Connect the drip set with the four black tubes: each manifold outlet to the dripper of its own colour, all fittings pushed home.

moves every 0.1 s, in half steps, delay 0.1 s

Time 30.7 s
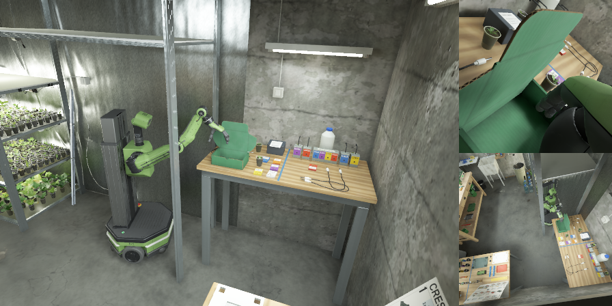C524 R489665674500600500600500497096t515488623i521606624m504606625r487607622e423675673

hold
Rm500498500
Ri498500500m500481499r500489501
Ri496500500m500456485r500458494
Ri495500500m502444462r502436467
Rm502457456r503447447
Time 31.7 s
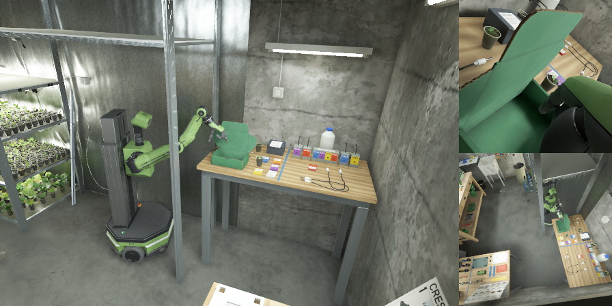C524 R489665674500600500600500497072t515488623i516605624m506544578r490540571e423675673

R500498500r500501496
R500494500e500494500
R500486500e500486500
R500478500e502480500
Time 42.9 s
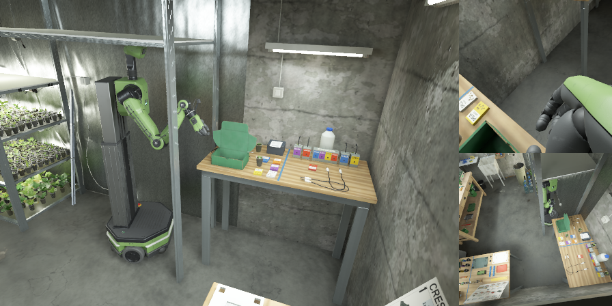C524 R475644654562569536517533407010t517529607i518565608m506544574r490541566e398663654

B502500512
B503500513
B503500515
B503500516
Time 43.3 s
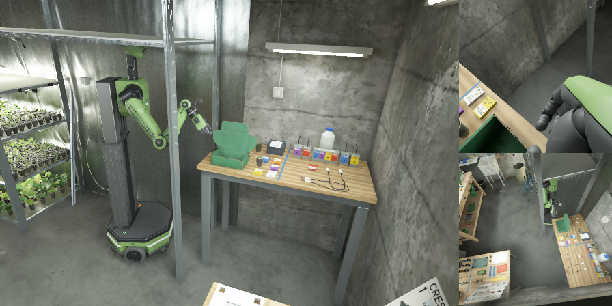C524 R478644659561569538520533408010t517529607i518565608m506544574r490541566e401663656

B504500517
B504500517
B504500518
B504500518
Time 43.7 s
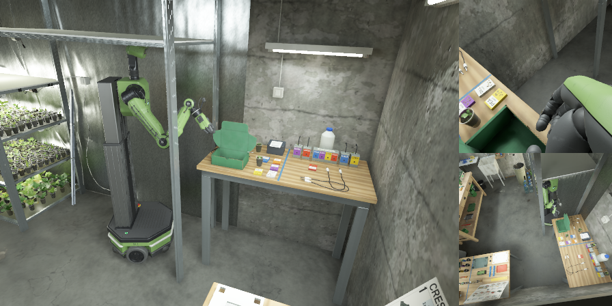C524 R483644666559569541524533409010t517529607i518565608m506544574r490541566e405663659

B504500518
B504500517
B503500516
B503500515
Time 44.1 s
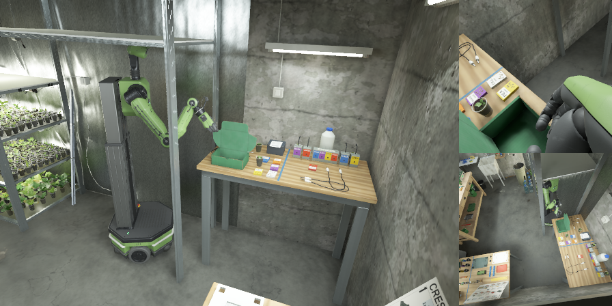C524 R487644674557569544529533410010t517529607i518565608m506544574r490541566e410663663

B503500514
B503500512
B502500510
B502500508
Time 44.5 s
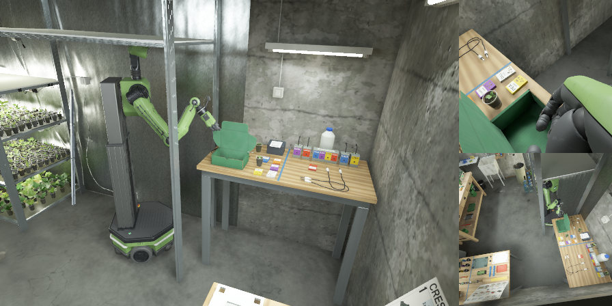C524 R490644680555569546532533411010t517529607i518565608m506544574r490541566e413663666

B501500505
B501500503
hold
hold
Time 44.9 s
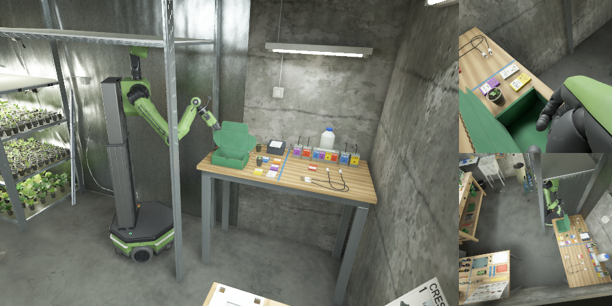C524 R491644682555569547533533412010t517529607i518565608m506544574r490541566e415663668

hold
B500500501
B500500502
B501500503
B501500504
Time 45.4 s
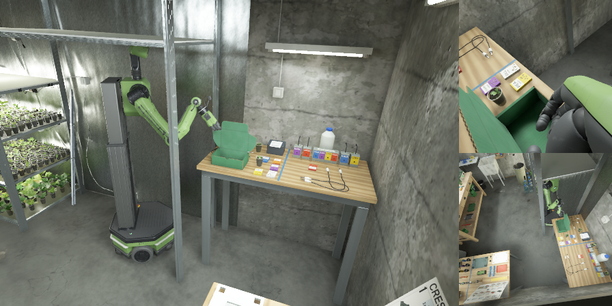C524 R491644682554569547534533412010t517529607i518565608m506544574r490541566e415663668

B501500505
B501500505
B501500506
B501500506
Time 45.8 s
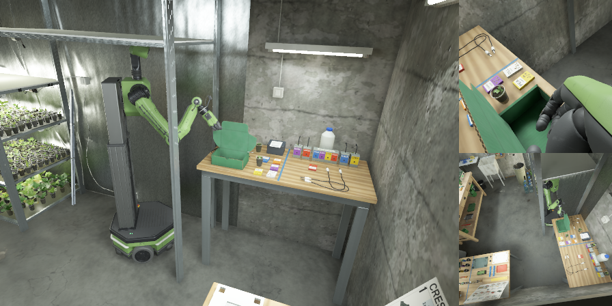C524 R492644684554569548535533412010t517529607i518565608m506544574r490541566e416663669

B501500507
B502500507
B502500507
B502500507
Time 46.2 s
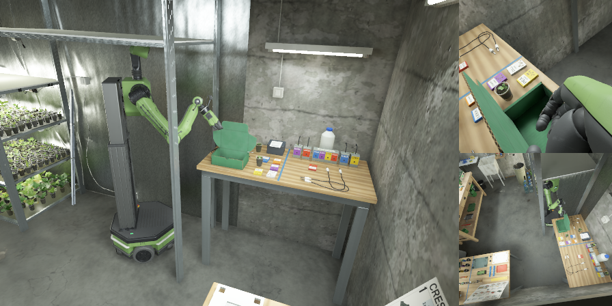C524 R493644687553569549536533413010t517529607i518565608m506544574r490541566e418663671

B501500508
B502500509
B502500509
B502500509
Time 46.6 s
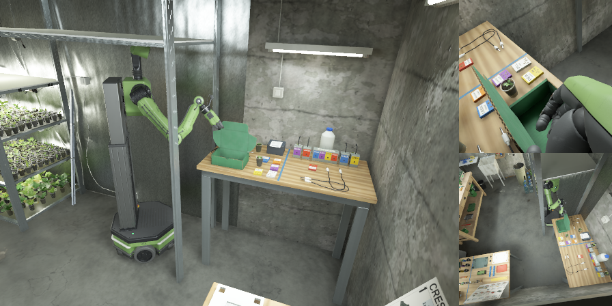C524 R494644691552569550538533414010t517529607i518565608m506544574r490541566e419663673

B502500509
B502500509
B502500509
B502500509
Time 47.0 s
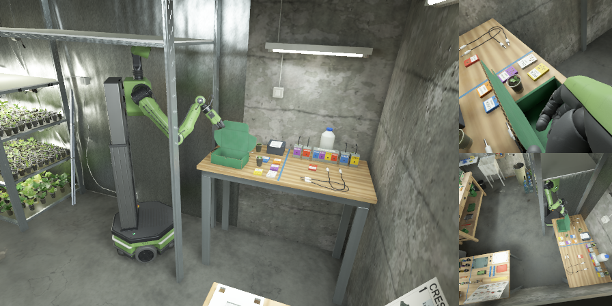C524 R496644695551569551541533415010t517529606i518565608m506544574r490541566e421663675

B502500510
B502500510
B502500509
B502500509
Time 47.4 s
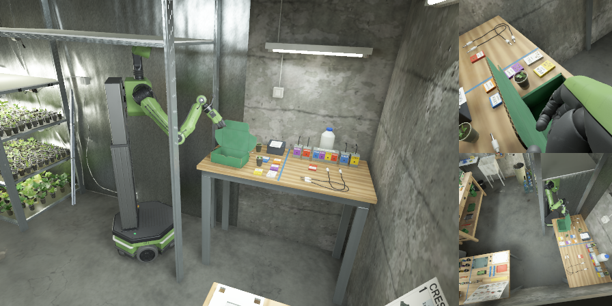C524 R497644700549569553543533416010t517529607i518565608m506544574r490541566e423663677

B502500509
B502500509
B502500509
B502500509
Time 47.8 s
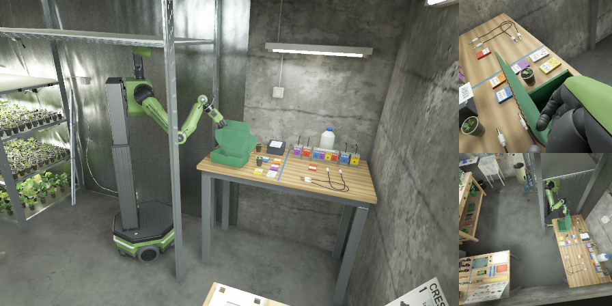C524 R499644704548569554545533417011t517529606i518565608m506544574r490541566e425663680

B502500508
B502500507
B501500507
B501500507
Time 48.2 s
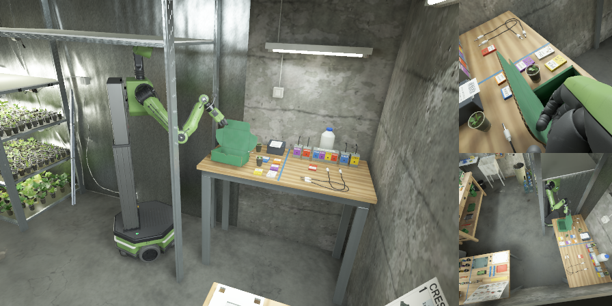C524 R500644708546569555547533418011t517529606i518565608m506544574r490541566e427663682

B501500507
B502500506
B502500506
B501500505
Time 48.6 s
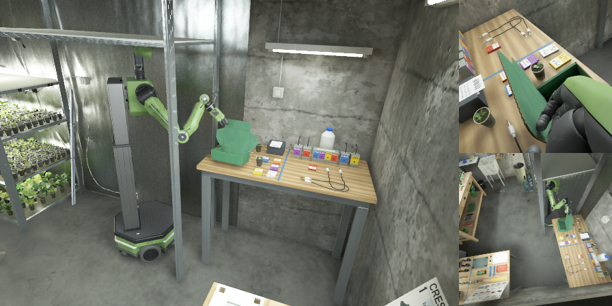C524 R500644711545569556549533419011t517529606i518565608m506544574r490541566e428663684

B501500505
B501500504
B501500503
B500500502
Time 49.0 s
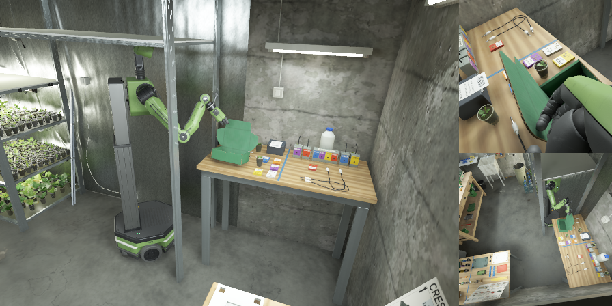C524 R501644714545569556550533420011t517529606i518565608m506544574r490541566e429663685

B500500502
hold
hold
B500500501
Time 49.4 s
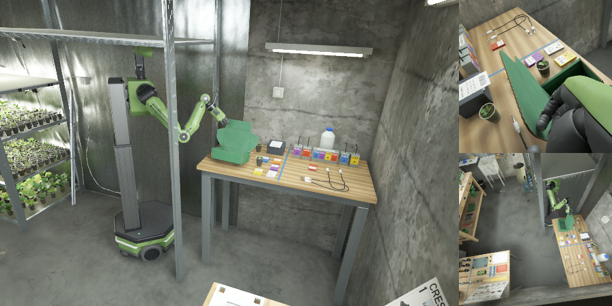C524 R501644715544569557550533420010t517529606i518565608m506544574r490541566e430663686

B501500503
B501500505
B502500508
B502500511
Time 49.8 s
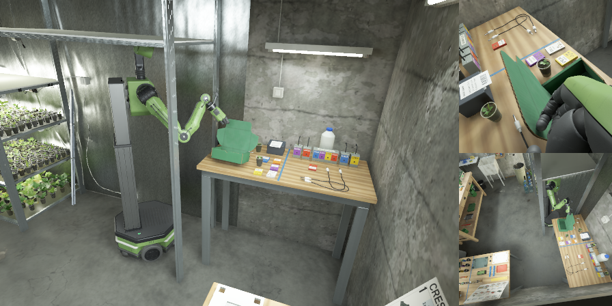C524 R501644716544569557551533420010t517529607i518565608m506544574r490541566e430663686

B503500513
B503500515
B504500516
B504500517
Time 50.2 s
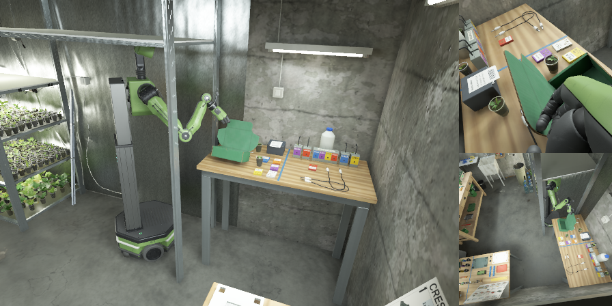C524 R503644722542569559553533422010t517529607i518565608m506544574r490541566e432663690

B504500517
B504500518
B504500517
B503500516
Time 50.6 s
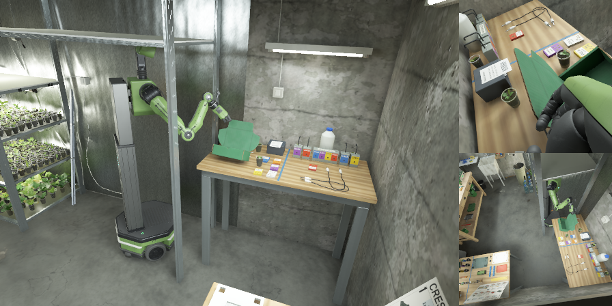C524 R504644731539569561557533425010t517529607i518565608m506544574r490541566e435663695

B503500514
B502500512
B502500510
B502500507
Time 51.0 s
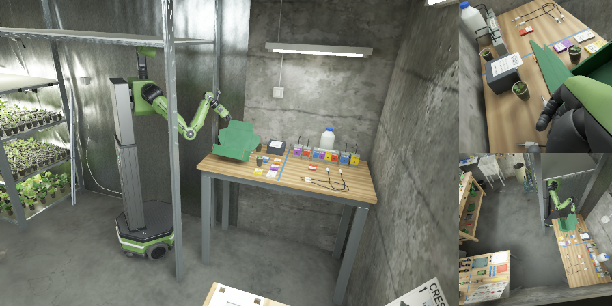C524 R504644738536569562560533427010t517529607i518565608m506544574r490541566e437663699

B501500504
B501500504
B503500514
B506500528
